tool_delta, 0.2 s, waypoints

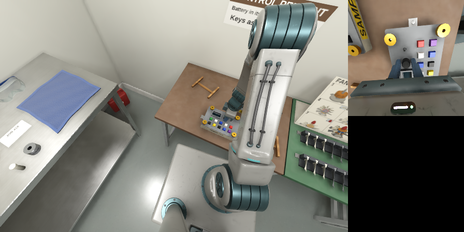R 306 727 382, 0 100 0, -45 0 -89, 28. Base. Camera 785, 0 88 47, 100 0 0

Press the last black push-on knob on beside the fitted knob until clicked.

R501500486500500500508 B500500500
